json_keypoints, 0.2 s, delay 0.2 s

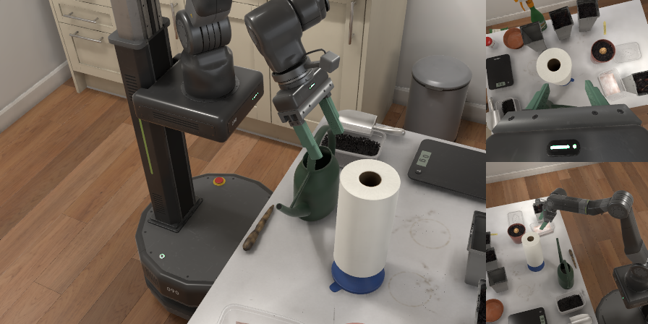R 548 -385 377, 49 -6 -87, -13 -99 0, 70. Camera 816 -1137 1040, -38 64 -67, 89 46 -6
{"arm": {"points": [490.0, -377.8, 481.3, 554.1, -340.6, 376.6, 542.5, -430.2, 376.7]}}

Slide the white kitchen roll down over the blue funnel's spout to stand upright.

{"arm": {"points": [486.7, -377.1, 481.9, 551.3, -339.9, 377.6, 539.7, -429.5, 377.5]}}
